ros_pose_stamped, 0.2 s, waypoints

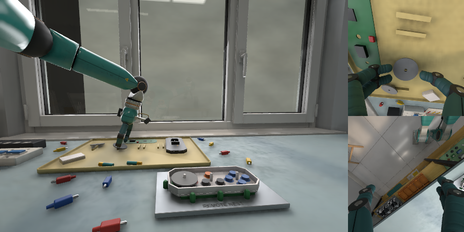R 347 -270 237, 0 0 -100, 0 100 0, 126, tips 0 -75 146, 12 74 147, -12 74 147. L 480 519 22, -20 24 -95, -72 -69 -2, 51, tips 0 34 132, 12 -33 133, -12 -34 133. Base. Head 34 6. Camera 163 52 182, 82 56 -10, 56 -83 0
right_pose: {position: {x: 0.3467, y: -0.2698, z: 0.2369}, orientation: {x: 0.000, y: 1.000, z: 0.000, w: 0.001}}
right_gripper: {position: 0.1261}
right_thumb: {thumb_x: 0.0000, thumb_y: -0.0749, thumb_z: 0.1456}
right_index: {index_x: 0.0115, index_y: 0.0736, index_z: 0.1467}
right_middle: {middle_x: -0.0115, middle_y: 0.0736, middle_z: 0.1467}
left_pose: {position: {x: 0.4803, y: 0.5188, z: 0.0222}, orientation: {x: -0.909, y: 0.384, z: 0.143, w: 0.074}}
left_gripper: {position: 0.0511}
left_thumb: {thumb_x: 0.0000, thumb_y: 0.0344, thumb_z: 0.1318}
left_index: {index_x: 0.0115, index_y: -0.0334, index_z: 0.1329}
left_middle: {middle_x: -0.0115, middle_y: -0.0341, middle_z: 0.1332}
base: {forward: 0.0000, left: 0.0000, turn_left: 0.000}
head: {pan: 0.598, tilt: 0.099}

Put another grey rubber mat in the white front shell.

right_pose: {position: {x: 0.3466, y: -0.2698, z: 0.2369}, orientation: {x: 0.000, y: 1.000, z: 0.000, w: 0.001}}
left_pose: {position: {x: 0.4784, y: 0.5199, z: 0.0132}, orientation: {x: -0.906, y: 0.392, z: 0.143, w: 0.073}}
left_gripper: {position: 0.0468}
left_thumb: {thumb_x: 0.0000, thumb_y: 0.0314, thumb_z: 0.1298}
left_index: {index_x: 0.0115, index_y: -0.0304, index_z: 0.1309}
left_middle: {middle_x: -0.0115, middle_y: -0.0302, middle_z: 0.1312}
base: {forward: -0.0001, left: 0.0000, turn_left: 0.000}
